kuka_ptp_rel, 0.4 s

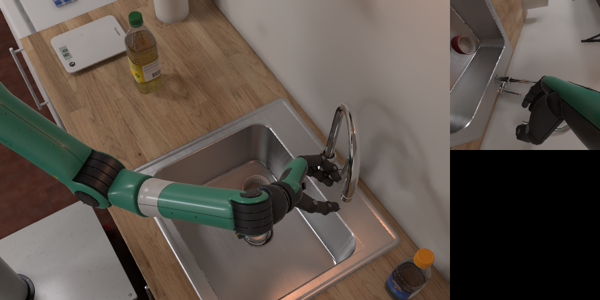R joints 53 48 66 54 -82 -124, 706 -534 387, 70 -42 -58, 51 86 -1, 45, tips 22 25 153, 30 89 154, 6 91 154. Camera 231 -912 1446, 26 47 -84, 86 -51 -1

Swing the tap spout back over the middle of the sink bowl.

PTP_REL {A1 -0.42, A2 4.75, A3 -6.96, A4 -0.09, A5 2.34, A6 -0.78}
GRIP(47.3)
